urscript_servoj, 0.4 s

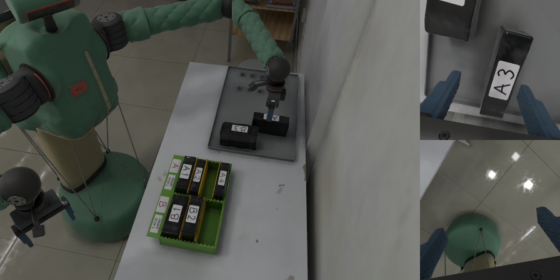R joints 108 92 -91 132 101 -103 59, 485 -498 234, 0 0 -100, -32 -95 0, 110. L joints 94 55 -92 102 93 -90 -113, 787 324 143, 0 -1 -100, -34 94 0, 70. Torso joints 523. Camera 1077 -667 1104, -33 58 -75, 86 50 1
servoj([1.8816, 1.6123, -1.5856, 2.2954, 1.7605, -1.7943, 1.0326]) # right
rq_move(0) # right
servoj([1.6460, 0.9586, -1.6073, 1.7739, 1.6185, -1.5782, -1.9756]) # left
rq_move(92) # left
set_torso([0.523])

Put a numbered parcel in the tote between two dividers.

servoj([1.6352, 0.9881, -1.6310, 1.7599, 1.6012, -1.5509, -2.0532]) # left
